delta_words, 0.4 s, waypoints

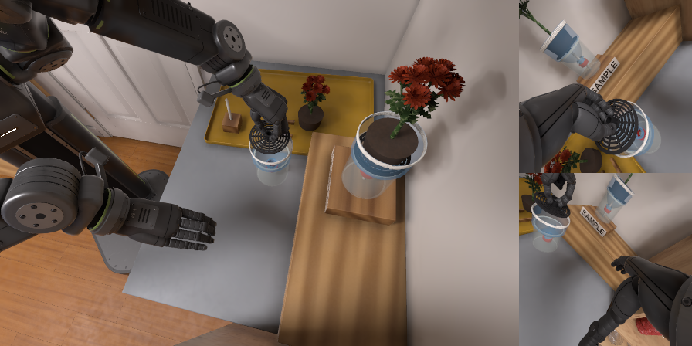R -177 454 128, -1 100 3, 100 1 -8, 81, tips 13 -28 92, 18 106 93, 3 107 94, -10 107 91, -25 103 73. L -8 481 340, 0 100 0, -88 0 47, 11, tips 13 -26 104, 20 -50 105, 5 -50 105, -9 -36 47, -18 -35 43. Base. Camera 680, -6 89 45, 100 6 0

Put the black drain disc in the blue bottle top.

R right 0 tipaway 0t500500500i500500500m500500500r500500500l500500500 L right 2 down 17 near 2 close 11t500492498i500503499m500505498r500501501l500501500 B500500500
